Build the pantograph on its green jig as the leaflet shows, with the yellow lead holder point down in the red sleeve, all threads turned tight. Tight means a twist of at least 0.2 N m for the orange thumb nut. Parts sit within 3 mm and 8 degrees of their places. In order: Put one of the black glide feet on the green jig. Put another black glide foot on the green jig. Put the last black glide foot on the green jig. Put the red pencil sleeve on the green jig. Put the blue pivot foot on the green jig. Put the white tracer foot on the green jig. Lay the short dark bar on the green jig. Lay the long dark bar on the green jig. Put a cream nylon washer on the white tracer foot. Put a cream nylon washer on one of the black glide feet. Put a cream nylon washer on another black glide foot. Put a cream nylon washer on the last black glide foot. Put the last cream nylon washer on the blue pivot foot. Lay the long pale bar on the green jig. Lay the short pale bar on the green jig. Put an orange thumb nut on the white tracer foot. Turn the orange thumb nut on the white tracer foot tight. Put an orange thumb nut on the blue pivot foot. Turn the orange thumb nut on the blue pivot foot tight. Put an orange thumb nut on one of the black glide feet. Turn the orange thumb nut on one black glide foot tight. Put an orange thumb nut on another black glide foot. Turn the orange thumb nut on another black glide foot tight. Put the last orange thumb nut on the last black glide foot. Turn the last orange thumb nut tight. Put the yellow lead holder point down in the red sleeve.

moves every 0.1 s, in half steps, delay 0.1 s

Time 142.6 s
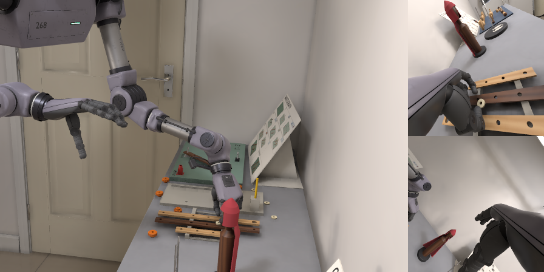C518 R445585497566571474575436514096t515488623i526605624m505606625r484606622l460602603e315571497 L521664553500600499465501593015t516474608i523432609m505456574r489460566l473462560e443588602

L499516502
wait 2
Lt500497500i500503500
Lt500495500i500504500
Li500505500
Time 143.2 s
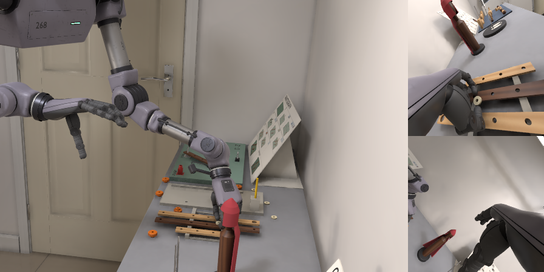C518 R445585497566571474575436514096t515488623i526605624m505606625r484606622l460602603e315571497 L521667553500600499465501594015t516474608i523433609m505456574r489460566l473462560e445588602

Li500504500
Li500504500
Lt500499500i500504500
Lt500498500i500504500
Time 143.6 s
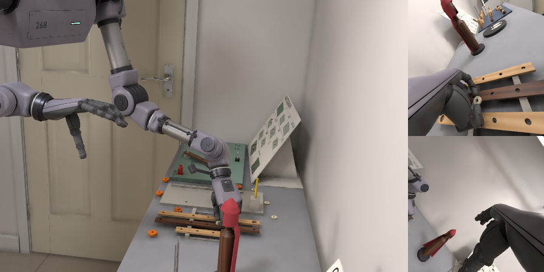C518 R445585497566571474575436514096t515488623i526605624m505606625r484606622l460602603e315571497 L521667553500600499465501593007t516469608i522438609m505456574r489460566l473462560e445588602

Lt500501500i500501500
Lt500499499i500501499m500500499r500500499l500500499
Lt500497498i500502498m500500497r500500497l500500497
Lt500495499i499504499
